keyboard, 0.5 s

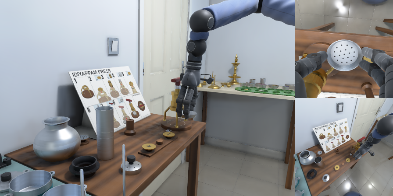R 173 248 916, -8 100 5, -49 1 -87, 71, tips 0 -47 176, 15 47 178, -15 46 178. Base. Camera 355, 0 21 98, 100 -1 0

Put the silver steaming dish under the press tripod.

> d51 f36 w49 q5 x15
